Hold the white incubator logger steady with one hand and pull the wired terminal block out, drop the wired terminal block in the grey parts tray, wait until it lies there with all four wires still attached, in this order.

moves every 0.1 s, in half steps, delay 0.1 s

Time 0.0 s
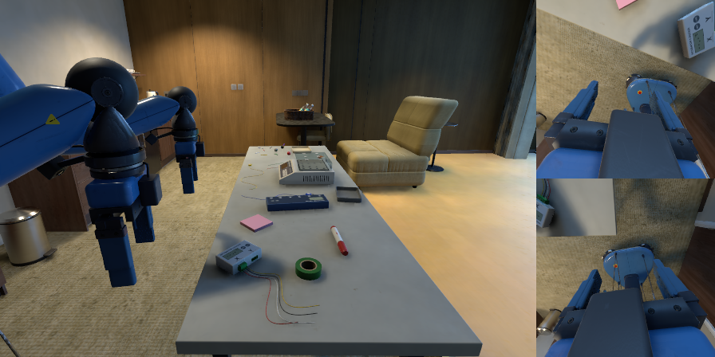C519 R452560337500600500516500401094e390527293 L444570437500600500516500401094e376526398

hold
B501502499
B505508498
B510516495
B514524493
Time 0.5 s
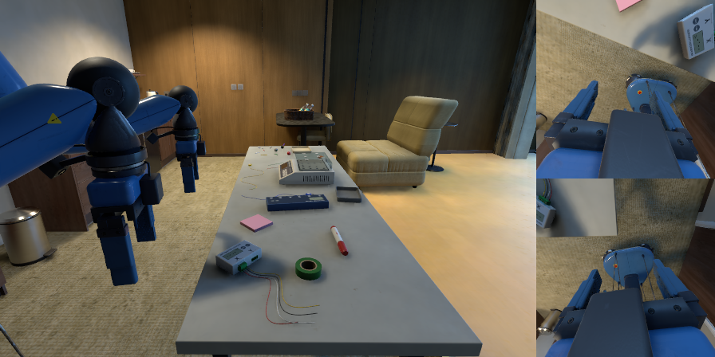C519 R453560338500600501515500401094e391527294 L446569438500600500515500401094e377526400

B519532491
B523539489
B527544487
B529548486
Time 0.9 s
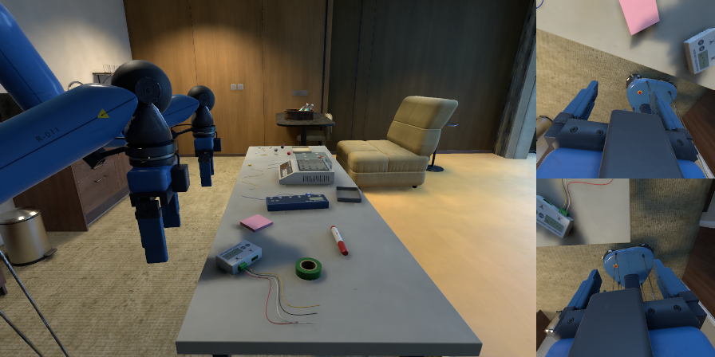C519 R461560353500600500512500401094e398527312 L457569454500600500512500401094e388526418

B532552484
B534556483
B535558483
B535558483
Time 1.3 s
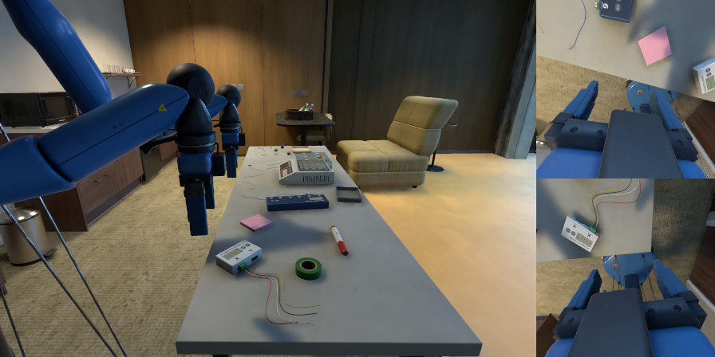C519 R472560370500600500507500400094e405527329 L472569471500600500507500400094e399526435

B536558483
B535557483
B533554484
B530550485
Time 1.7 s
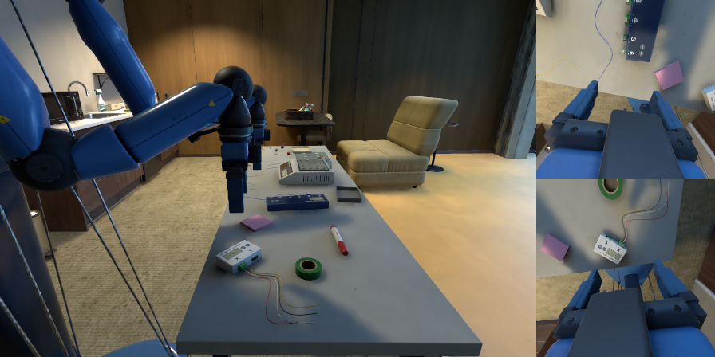C519 R486561391500600500502500400094e417527353 L492570492500600500502500400094e417526459

B528545486
B524540488
B520534490
B516527492
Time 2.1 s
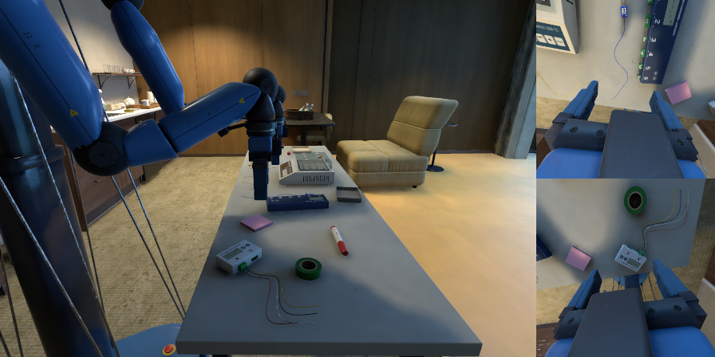C519 R497561406500600500498500400094e427527372 L507570507500600500498500400094e432526478

B512519494
B507511497
hold
hold
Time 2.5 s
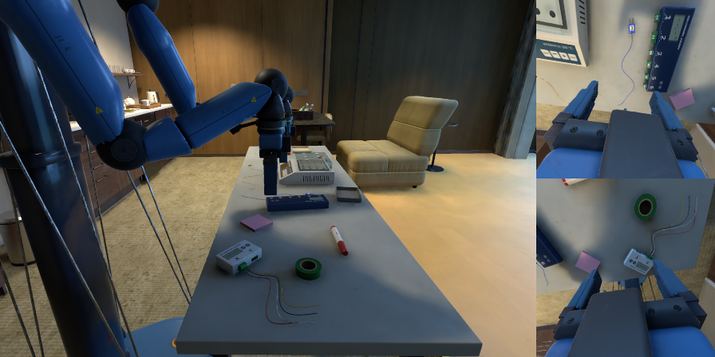C519 R502561412500600500497500400094e432527380 L513570512500600500497500400094e438526486

hold
hold
hold
hold
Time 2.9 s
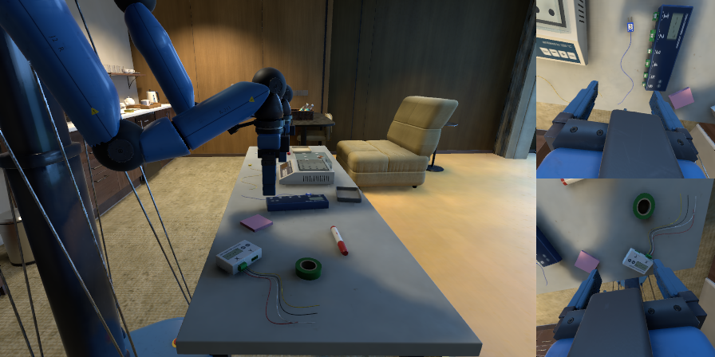C519 R501560411500600500497500400094e432527380 L512569511500600500497500400094e438526486

hold
hold
hold
hold
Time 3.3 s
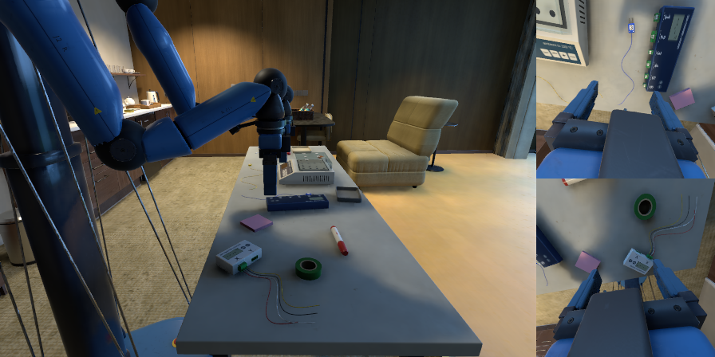C519 R501561411500600500497500400094e432527380 L513570511500600500497500400094e438526486

R495506493500504500495 L494504479498496502500
R493516489500508500488 L489512457495492506500
R490522485500510500500 L483516434491488507500
R486524480500512500481 L479518415489484511500
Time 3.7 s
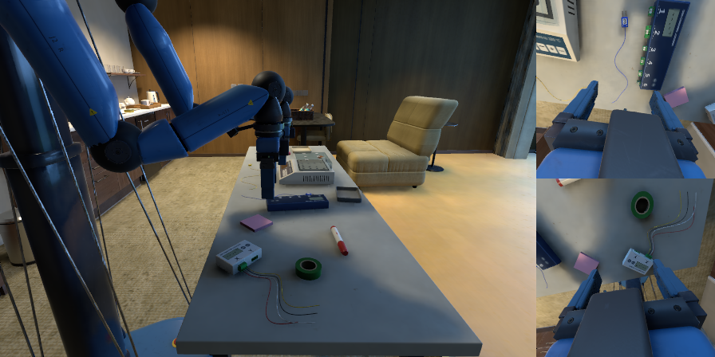C519 R500563410500600500493500400088e431528379 L511571505497600497501497400094e437527484

R486524478500516500500 L476522405488480515500
R484526478500520500492 L474522403486476517500
R486528480500520500500 L474522403484476518500
R486528480500520500493 L476522405486476519500
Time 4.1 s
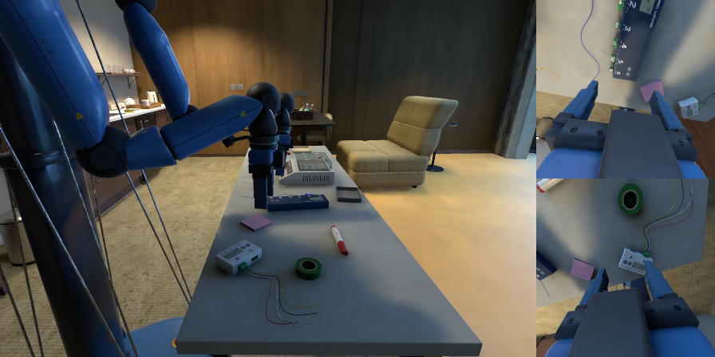C519 R497569405500600500480500402067e426529376 L506576484488598487518489402094e435528480

R488526483500520500500 L475520409486474521500
R488524483500520500493 L475518411486474523500
R488524481500520500500 L477518411488476523500
R486526480500520500493 L477518411488476523500
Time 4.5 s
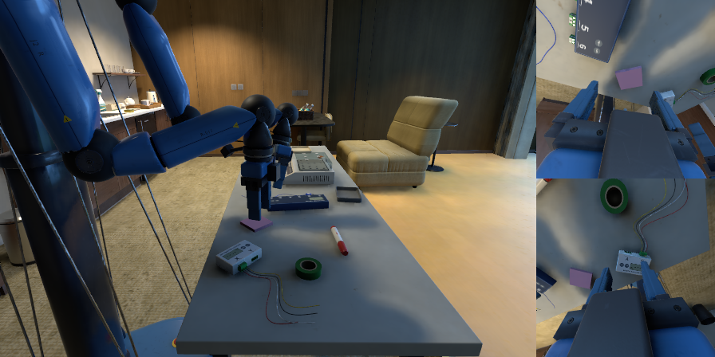C519 R494575400500600500463500407053e420531373 L500581461475593473540485410094e435528476

R486526480500522500500 L477518411490476523500
R486524480500522498493 L477518411490476523500
R486526480500520498500 L477518409489478525500
R486526480500520500496 L478518407491478525500
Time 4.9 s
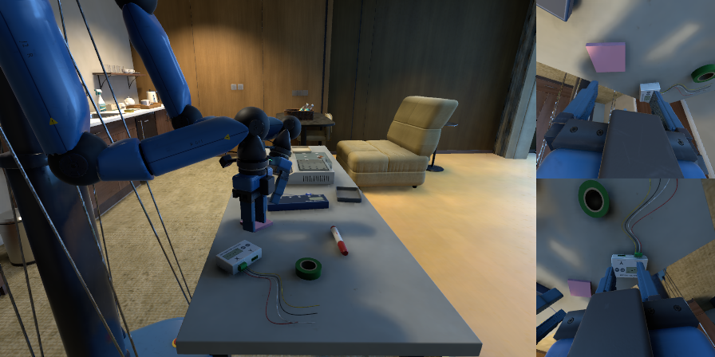C519 R491581396500600501449501414039e415531371 L495586442464585461558488420094e437527473

R486526480500518500500 L478518403491478525500
R486526480500518500500 L476520403492480523500
R486526480500516500500 L478518407494484521500
R490522483500512500500 L481516417496486518500
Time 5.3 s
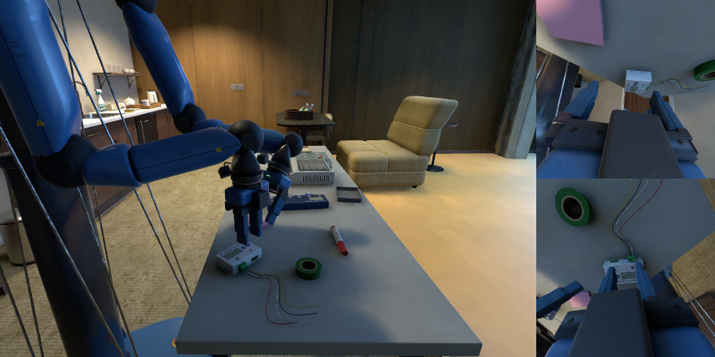C519 R488586392500600501438500421035e412532370 L490589423456576452570495428094e439526469

R492518485498510500500 L487512436497490514500
R491514489498508500500 L491508455497494508500
R494508495 L496504477498496504500
hold
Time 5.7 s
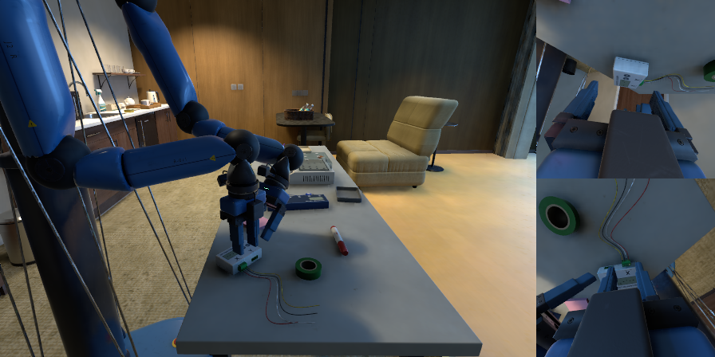C519 R486590389500600500433500426035e409532369 L487592410452571448574501433094e443524464

hold
hold
hold
R500508500 L499516494500500498494
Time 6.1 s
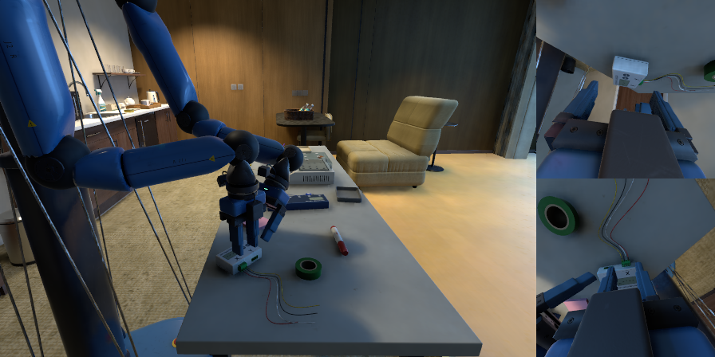C519 R486590389500600500433500426035e409532369 L487592410453570447574500433094e443524464

R498520500 L495532489500500498488
R498528500 L493540489
R498528500 L493540491500500500486
R498524502 L495534493
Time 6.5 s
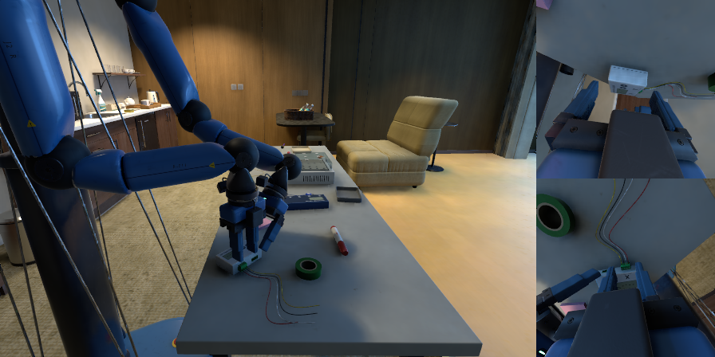C519 R486595389500600500433500426035e409532369 L486599408453571447574500433086e445523463

R498520502 L494526495
R500510500 L498514496
R500502500
hold
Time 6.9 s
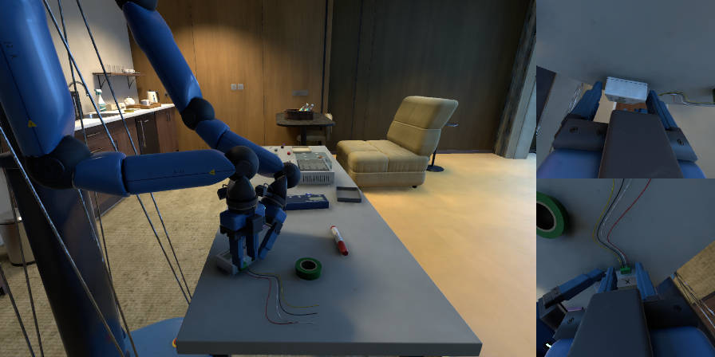C519 R486598389500600500433500426035e409532369 L485604407453571447574500433080e448522461

L498500502500500500460
L498500502500500500460
L500500500500500500460
L500498500500500500460
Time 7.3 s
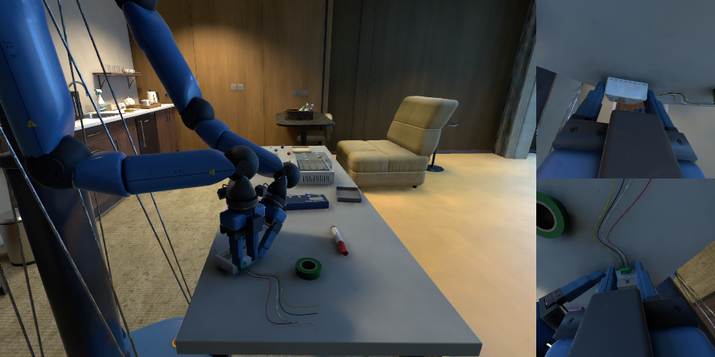C519 R486598389500600500433500426035e409532369 L485604407453571447574500433066e448522461

L500498500500500500490
L500500500500500500490
L500500500500500500490
hold
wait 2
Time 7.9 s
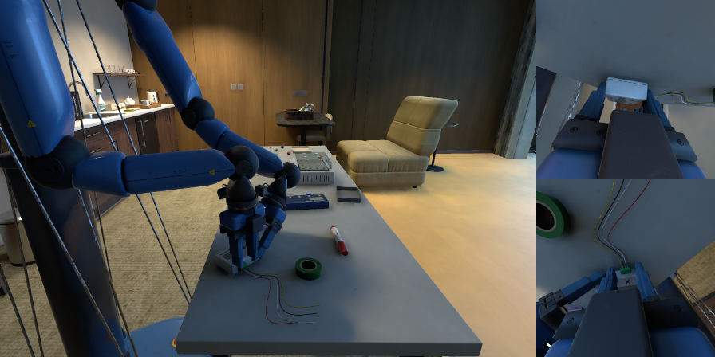C519 R486598389500600500433500426035e409532369 L485604407453571447574500433065e448522461

hold
R498518502500502500497
R498536502
R500538502
R500530502
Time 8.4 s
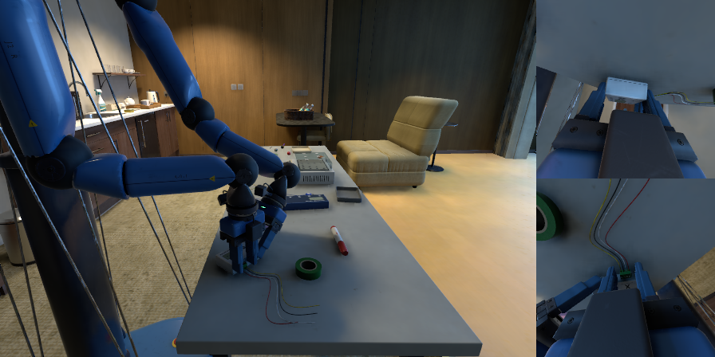C519 R486603390500600500433500426032e409532369 L485604407453571447574500433065e448522461

R500516502
hold
R500500500
R498500500500500500468
hold
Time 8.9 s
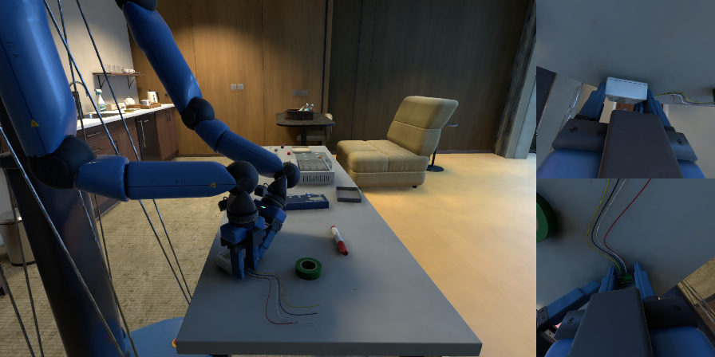C519 R486606390500600500433500426032e410532369 L485604407453571447574500433065e448522461

R500500500
hold
hold
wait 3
R502500496500498500500
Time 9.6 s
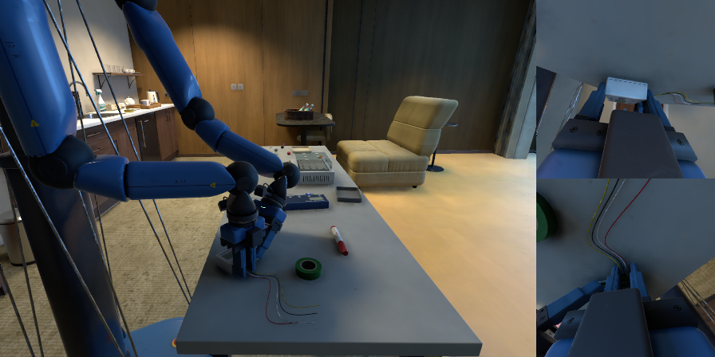C519 R486606390500600500433500426019e410532369 L485604407453571447574500433065e448522461

R505500494 L500500502500502500500
R505500492500506500500 L498500504
R505500490500512500500
R505500492498502498500
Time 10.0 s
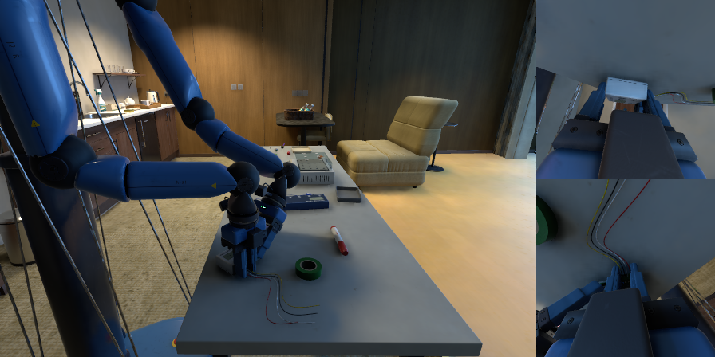C519 R486607390499600501431500428019e410532369 L485604407453571447575499433065e448522461

R507500495498486498500
R507500495498480498500 L493500507502504502500
R507500495496482498500
R505500494496496498500
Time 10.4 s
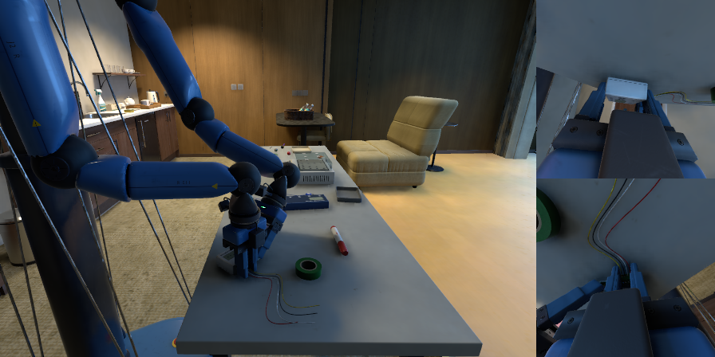C519 R487607390500600501437501422019e411532369 L486604407454571447575499434065e447522462

R503500492498510498500
R501500490498518500500
R501500490496518500500
R503500492496504498500
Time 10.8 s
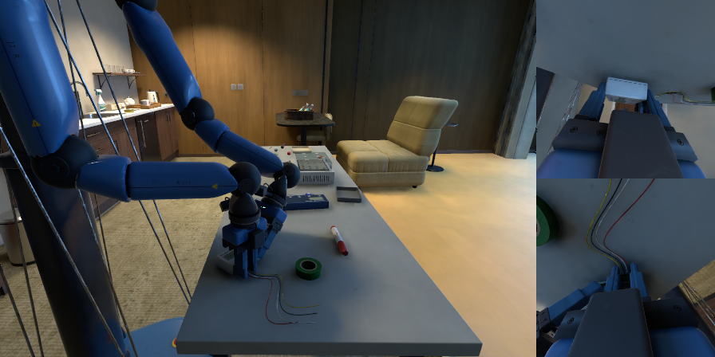C519 R487607389499600501432500427019e411532369 L486604407454571447575499434065e448522461

R505500494498488498500
R506500497498480498500
R507500495496482498500
R505500494496496498500
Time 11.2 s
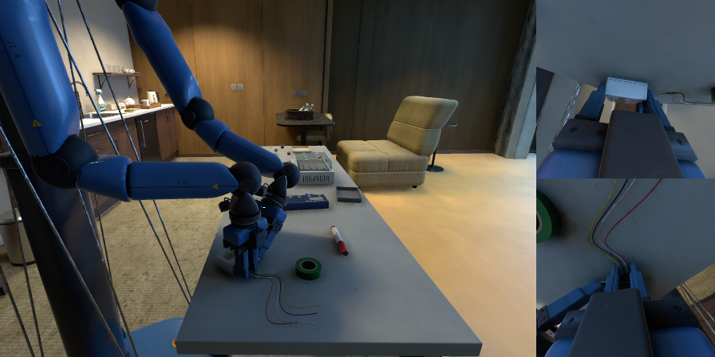C519 R487607390500600501437501422019e411532369 L486604407454571446575499434065e447522462

R503500492498510498500
R501500490498518498500
R503500490498518500500
R505500492496504500500
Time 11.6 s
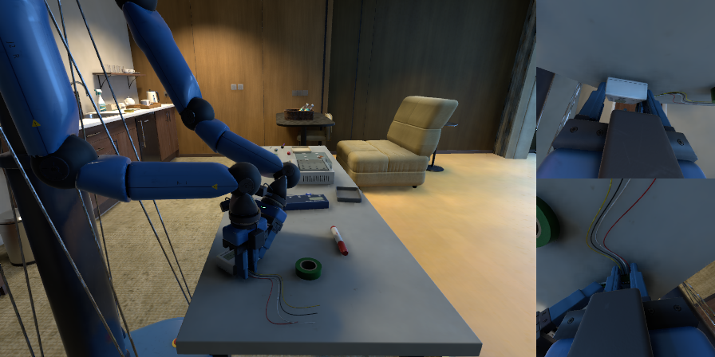C519 R487607389500600501431501427019e411532369 L486604407454571447575499434065e448522461

R507500495496488498500
R507498495498480498500
R505500494498482498500
R502500496498496498500
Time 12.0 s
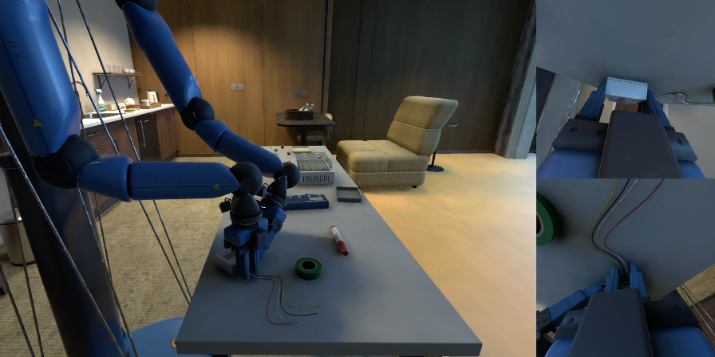C519 R488607388500600501438500422019e412532369 L485604407453571447574499433065e448522462

R500498498500512500500
R500498498500520500500
R500500496500518500500
R502500496500504500500
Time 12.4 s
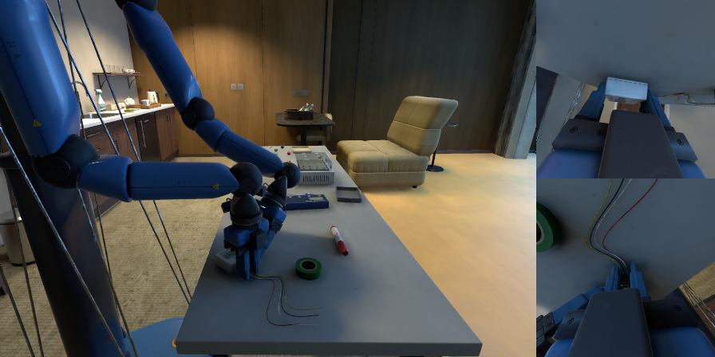C519 R488607388500600500431500427019e412532369 L485604408452571448574500432065e448522461

R504498498500490500500
R504498500500488500500
hold
hold
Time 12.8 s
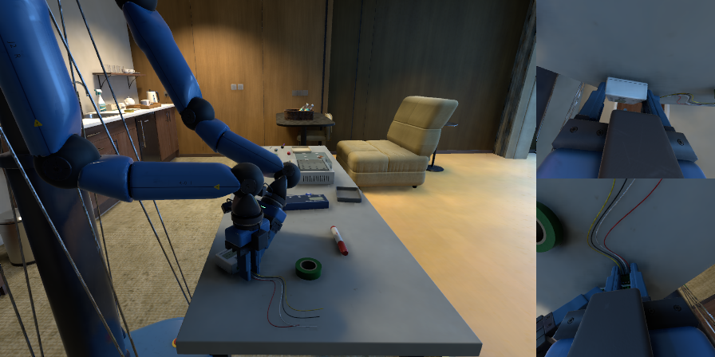C519 R489607387500600500435500424019e412532369 L485604408452571448574500432065e448522461

hold
R516496486
R533486473
R541458474500502500500
R543430478498504500500 L500500500500500500517
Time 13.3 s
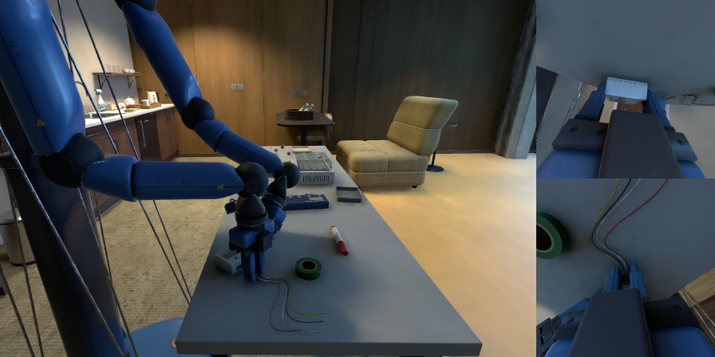C519 R493604384500600501434500425019e416531370 L485604408452571448574500432065e448522462

R542412482496512498500
R542406486494522497500
R546408487494530495500
R550410485494532495500
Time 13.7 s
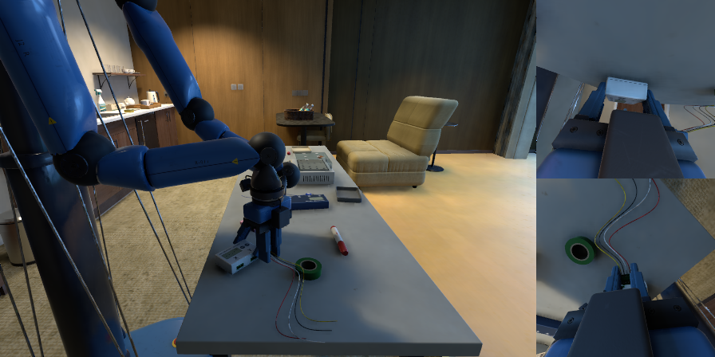C519 R503585380502600498426500433019e424530370 L485604408452571448574500432079e447522462

R554416484495534493500
R558422482495534493500 L502494500
R562430482495534493500 L504476504
R564436483495536491500 L509452509
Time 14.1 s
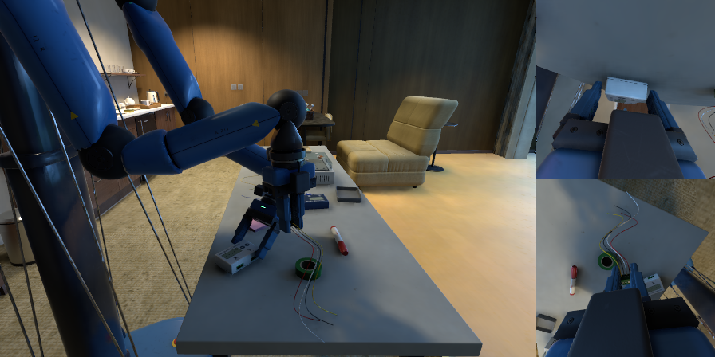C519 R515567376506600493411502454019e436526371 L485603408452571448574500432082e446523462

R564440481495536489500 L513426513498500498500
R567442479495534489500 L513406513494500495503
R571446479495534489500 L511396509487500489500
R575448478495534489500 L510392505480502482504
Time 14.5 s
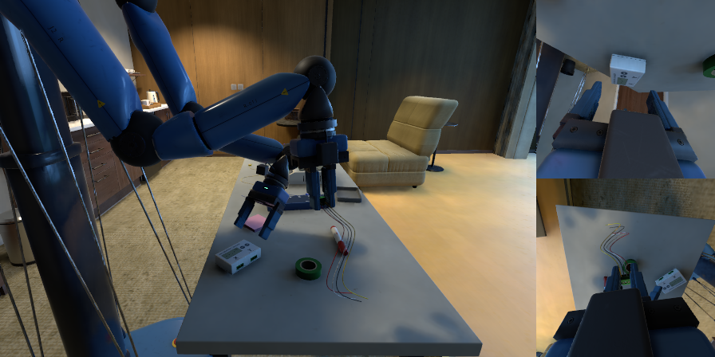C519 R528555373510599488403507476019e447522372 L488588410454571447574497433082e441525465

R579450476497534490500 L510392503476502475500
R583452477497534488500 L510394501477500473500
R587452475497532488500 L510398501477500471500
R587450475499530488500 L510400501475500469504
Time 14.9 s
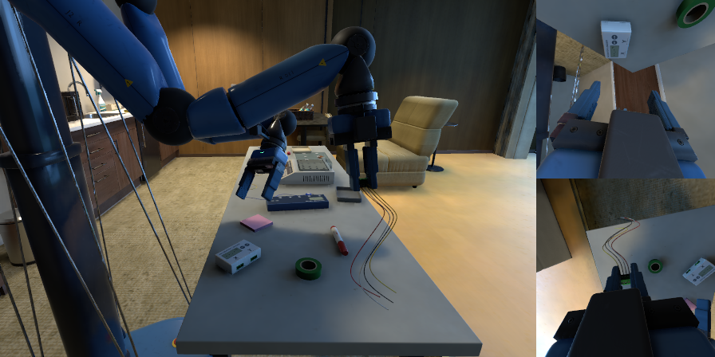C519 R546544368513598482401514503019e462512372 L490565411467569436571474435086e432529469

R585452475499526488500 L510402501477500469500
R577458478499520490500 L512402501479500470500
R560466484499512494500 L512398501479500468500
R541476488 L510394501481500468503
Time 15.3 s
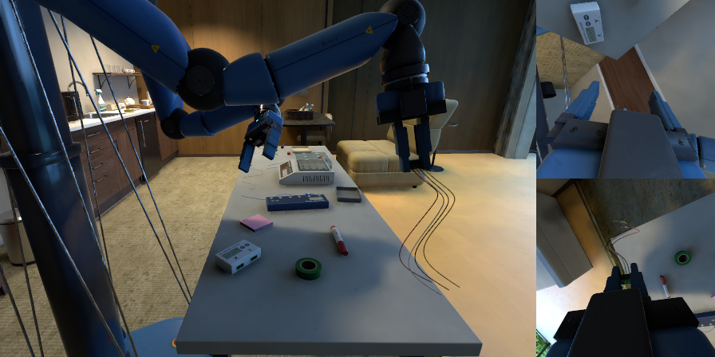C519 R564534362516596478405521522019e477497371 L492543412483564425562448441090e428530471

R521488494500500498500 L510394503483498470500
L510400503485498472500
L506422501490500481500
L504444500493500487500
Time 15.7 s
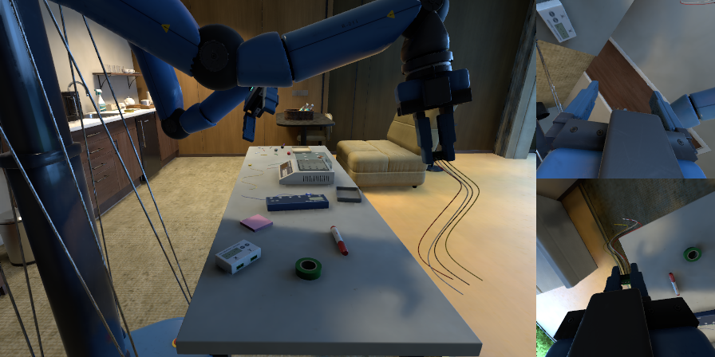C519 R570531361517596478406523524019e481491371 L495519413499556417547427450093e430529472

R500500500 L504470500
hold
hold
hold
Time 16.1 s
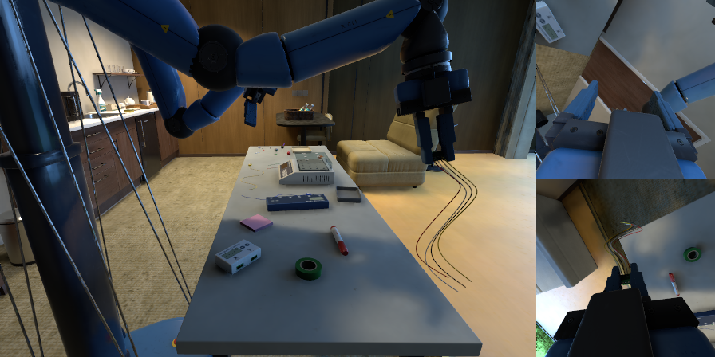C519 R570531361517596478406523524019e481491371 L495514413501555416544424451093e431529472

hold
hold
hold
hold
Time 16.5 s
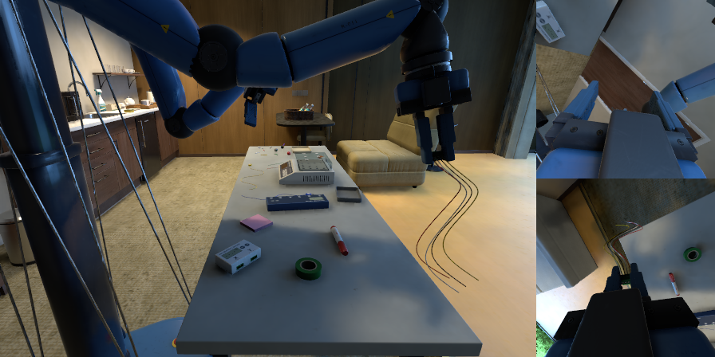C519 R570531361517596478406523524019e481491371 L495514413501554416544424451093e431529472

hold
hold
hold
hold
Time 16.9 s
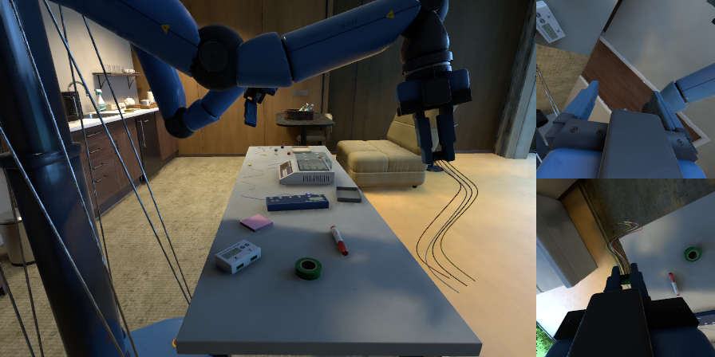C519 R570531361517596478406523524019e481491371 L495514413501554416544424451093e431529472

hold
B500503501
B501510502
B501518503
B501526505
B501534507
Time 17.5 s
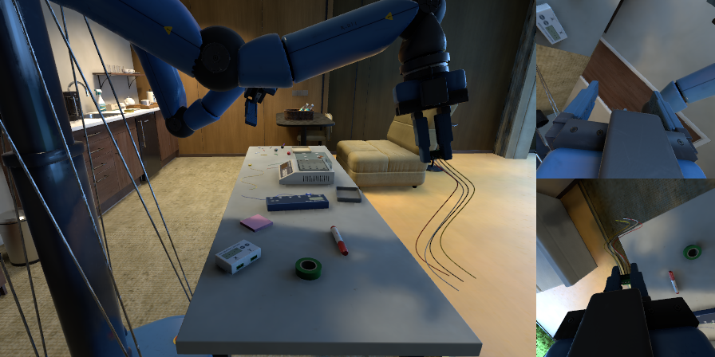C519 R570532365518596479406523524019e482491375 L496514416501555416544425451093e431529476

B501541508
B501547509
B502552510
B502556510
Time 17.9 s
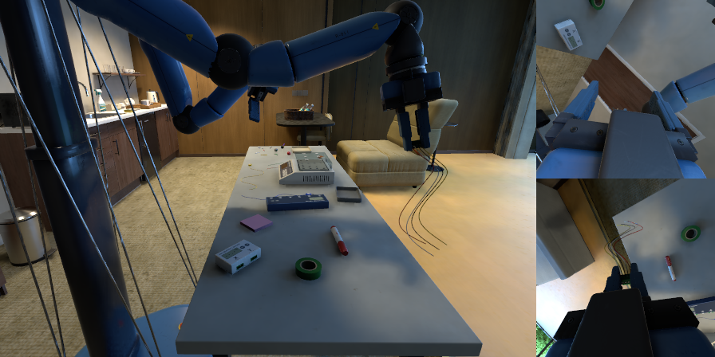C519 R573531388518596479405523521019e484491395 L497514437503555416545424453093e431529495

B502559511
B502562512
B502563513
B502564512
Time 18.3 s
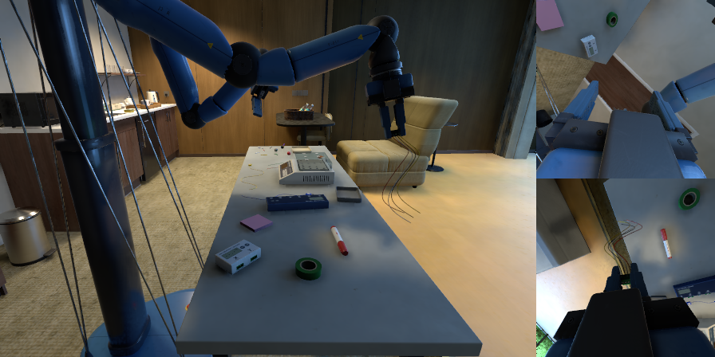C519 R576531424519596479404523518019e487491432 L498514471507555416547424454093e429529530

B502563512
B502561512
B502558511
B502554510
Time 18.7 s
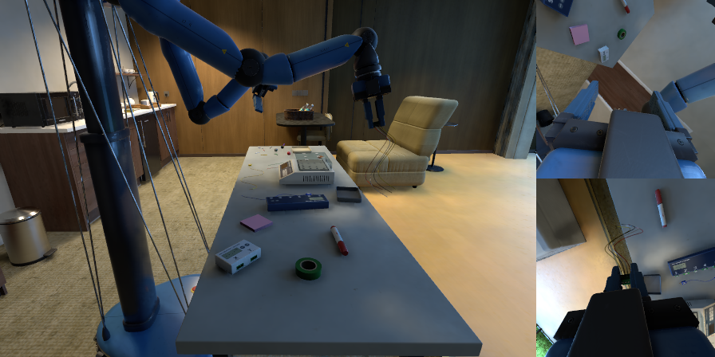C519 R577531455520596480404523514019e488491456 L497514499509554417549424456093e428529551

B501549510
B501543509
B501537507
B501530505
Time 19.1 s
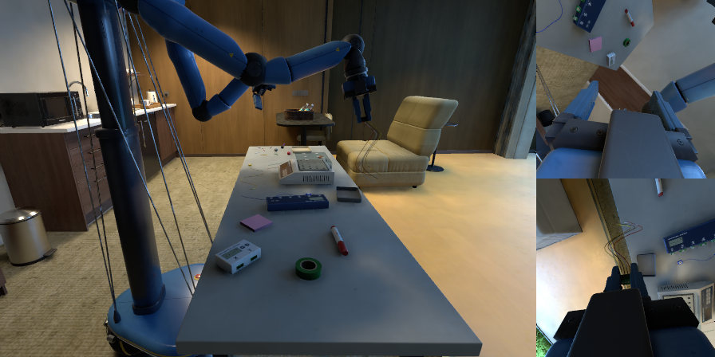C519 R577531483520596480403523511019e488491481 L496514525512554417550424458093e425529574

B501522504
B501514503
hold
hold
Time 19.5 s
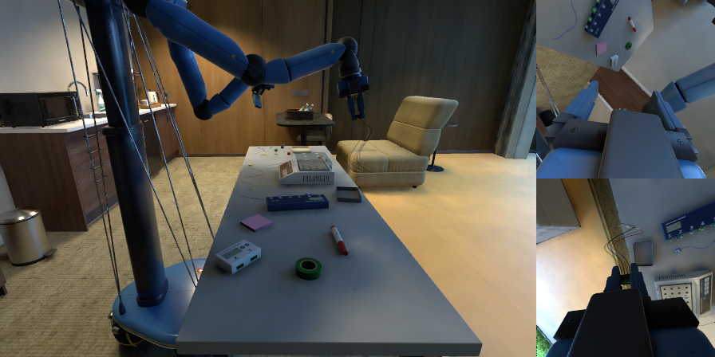C519 R577531496520596480403523510019e488491492 L496514537513554417550424459093e424529585

hold
hold
hold
hold
